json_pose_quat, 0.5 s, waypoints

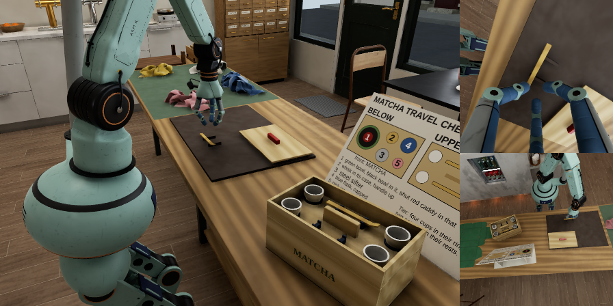R 325 208 106, -3 -2 -100, 100 -1 -3, 27, tips 0 -22 147, 19 10 147, -19 11 147. Base. Camera -55 -878 583, 34 82 -47, 92 -39 -2
{"arm": {"position": [0.325, 0.208, 0.106], "rotation": [0.002, -0.710, -0.704, 0.016], "gripper": 0.027, "thumb": [0.000, -0.022, 0.147], "index": [0.019, 0.010, 0.147], "middle": [-0.019, 0.011, 0.147]}, "base": [0.000, 0.000, 0.000]}

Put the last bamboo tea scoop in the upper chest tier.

{"arm": {"position": [0.324, 0.226, 0.062], "rotation": [0.008, -0.712, -0.702, 0.012], "gripper": 0.026, "thumb": [0.000, -0.023, 0.148]}}
